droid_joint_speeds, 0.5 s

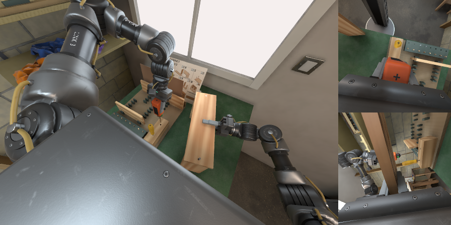R joints 39 15 -43 76 -71 31 109, 446 50 258, -33 94 0, 0 0 -100, 15. L joints 111 42 -120 125 -70 22 -9, 366 285 294, -33 -2 -94, -2 100 -2, 42. Torso joints 877. Base. Head 34 55. Camera 111 41 761, 47 32 -82, 56 -83 0

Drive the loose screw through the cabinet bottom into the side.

[0.00, 0.00, 0.00, 0.00, 0.00, 0.00, 0.00, 1.00, 0.32, -0.25, 0.36, 0.22, 0.07, 0.47, 0.55, 0.71, -0.001, 0.000, 0.000, 0.000, 0.00, 0.00]
